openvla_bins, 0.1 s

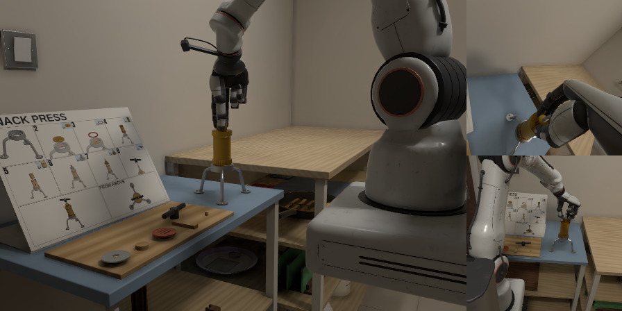R -35 -97 1172, 0 99 17, -4 -17 99, 21, tips 21 45 177, 34 86 178, 9 89 178, -14 60 80, -31 60 73. Base. Camera 324, 0 -99 -17

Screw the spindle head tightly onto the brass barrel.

128 128 128 128 162 134 11 128 128 128 128 128 128 128 128 128 128 128 128 128 128 128 128 128 128
